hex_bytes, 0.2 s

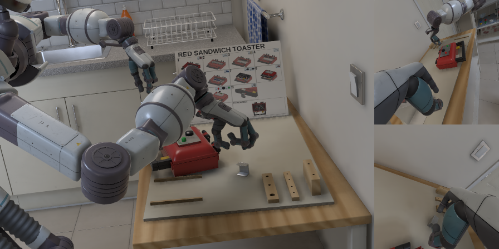R 73 667 1501, 3 100 -1, 91 -3 -42, 21, tips 24 29 133, 25 87 135, 9 55 93. L -228 575 1960, 0 100 0, -73 0 68, 9, tips 22 -37 153, 23 -79 155, 8 -54 93. Base. Camera 754, -4 35 93, 99 11 0

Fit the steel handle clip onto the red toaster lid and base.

7CC8AD8858057EF94BD22800800800800800800800800800800800800800800800EB1800800800800800800800800800800800800
